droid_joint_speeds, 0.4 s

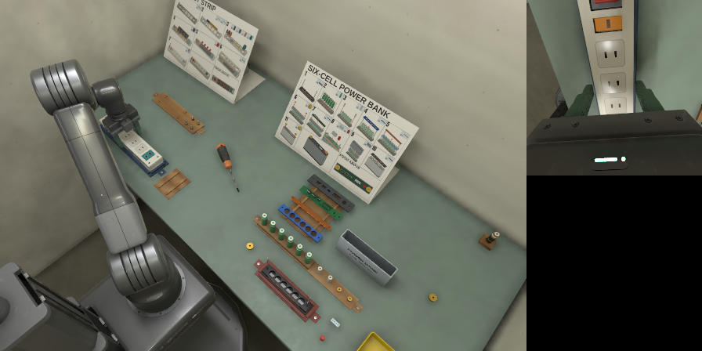R joints -69 52 77 0 51 -22, 320 501 864, 0 0 -100, 100 1 0, 68. Torso joints 471. Base. Camera 31 -435 1944, 39 38 -84, 70 -72 1

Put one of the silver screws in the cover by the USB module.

[0.03, -0.15, -0.05, 0.00, 0.20, -0.18, 0.75, 0.000, 0.000, 0.000, 0.000]
